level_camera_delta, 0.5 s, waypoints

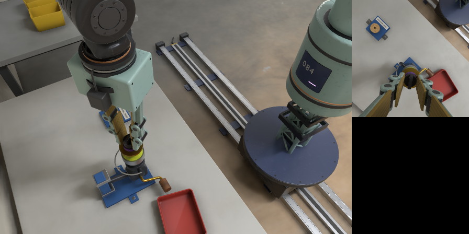R -111 563 366, 0 100 0, 91 0 -40, 31. Camera 1582, 0 80 60, 100 0 0

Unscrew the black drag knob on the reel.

R500500500500405500470
